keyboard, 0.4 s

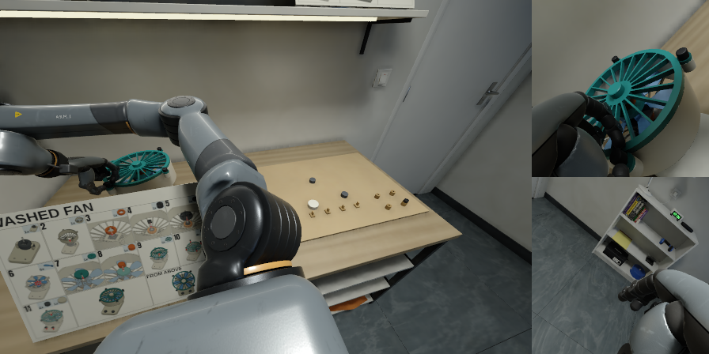R 439 280 -252, 0 100 0, 97 0 25, 96, tips 17 -13 122, 29 106 123, 6 107 125, -18 107 121. L -488 371 405, -1 100 6, 2 6 -100, 8, tips 17 -29 107, 25 -62 109, 6 -44 68, -13 -40 62. Base. Head 76 40. Camera 547, 0 64 77, 100 0 0

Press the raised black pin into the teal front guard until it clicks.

L> d1 r21 w9 x1 middle 0 0 4 ring 0 -1 2
